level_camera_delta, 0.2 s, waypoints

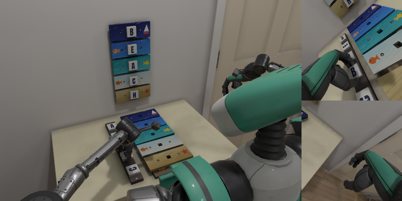R 372 533 928, 0 100 0, -41 0 91, 47, tips 15 15 124, 24 78 126, 6 78 125, -10 40 66, -22 39 59. L -97 633 657, 0 100 0, 40 0 -92, 36, tips 15 -21 124, 24 -72 125, 6 -72 125, -10 -40 62, -21 -40 56. Base. Camera 1617, 0 51 86, 100 0 0

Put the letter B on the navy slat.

R499500500501500501501t500500500i500500500m500500500r500500500l500500500 L500470520499499499486t503470491i498516496m499515495r500500496l500499497 B500500500
